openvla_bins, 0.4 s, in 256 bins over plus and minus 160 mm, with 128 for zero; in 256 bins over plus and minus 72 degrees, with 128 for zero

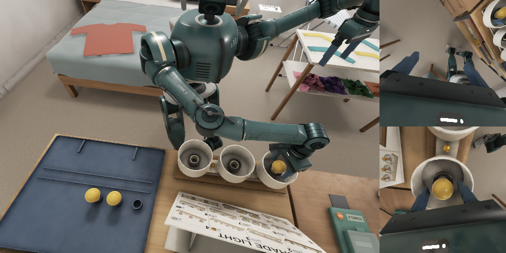R 339 152 679, -8 60 80, -22 -79 57, 68. L 508 -239 628, -7 58 81, -89 33 -32, 110. Base. Camera 736, 7 -58 -81

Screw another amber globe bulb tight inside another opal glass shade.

121 110 101 128 128 128 157 128 128 128 128 128 128 255 128 128 128
